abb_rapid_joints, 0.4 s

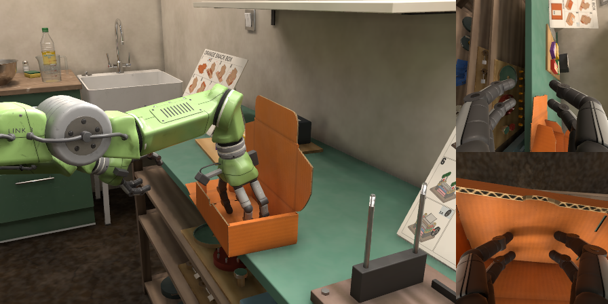R joints -19 1 68 25 27 -98 -46, 586 -39 21, 21 2 -98, -9 100 0, 66, tips 18 -38 146, 18 44 145, -18 37 146, -18 -37 146. L joints -24 -46 29 108 -40 -66 -106, 433 232 48, 80 41 -43, 48 -2 87, 55, tips 18 36 146, 18 -36 147, -18 -36 146, -18 36 146. Torso joints 751. Base. Camera 206 -845 470, 37 87 -32, 92 -39 -1
T_ROB_R: MoveAbsJ [-18.7,0.8,68.3,24.6,27.2,-98.2,-46.5], vmax, fine, tool0;
T_ROB_R: g_MoveTo 65.6;
T_ROB_R: Set_thumb [18.4,-37.9,146.2];
T_ROB_R: Set_index [18.4,43.7,145.4];
T_ROB_R: Set_middle [-18.4,37.3,146.1];
T_ROB_R: Set_ring [-18.4,-37.5,146.1];
T_ROB_L: MoveAbsJ [-24.5,-46.2,28.7,108.2,-40.1,-66.1,-105.7], vmax, fine, tool0;
T_ROB_L: g_MoveTo 55.5;
T_ROB_L: Set_thumb [18.5,35.5,146.5];
T_ROB_L: Set_index [18.4,-36.0,146.5];
T_ROB_L: Set_middle [-18.4,-36.1,146.3];
T_ROB_L: Set_ring [-18.4,35.7,146.5];
Set_torso [750.9];
Set_base [0.0,0.0,0.0];

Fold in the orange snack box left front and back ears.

T_ROB_R: MoveAbsJ [-18.6,-0.1,68.2,24.9,27.0,-97.6,-47.0], vmax, fine, tool0;
T_ROB_R: g_MoveTo 66.7;
T_ROB_R: Set_thumb [18.7,-38.1,146.9];
T_ROB_R: Set_index [18.4,44.6,146.5];
T_ROB_R: Set_middle [-18.4,37.7,146.1];
T_ROB_R: Set_ring [-18.4,-37.8,146.1];
T_ROB_L: MoveAbsJ [-21.0,-46.0,36.4,109.4,-22.9,-75.9,-118.8], vmax, fine, tool0;
T_ROB_L: g_MoveTo 60.1;
T_ROB_L: Set_thumb [18.5,38.5,146.5];
T_ROB_L: Set_index [18.4,-38.0,146.5];
T_ROB_L: Set_middle [-18.4,-38.1,146.2];
T_ROB_L: Set_ring [-18.4,37.7,146.5];
Set_base [-0.1,0.0,0.0];
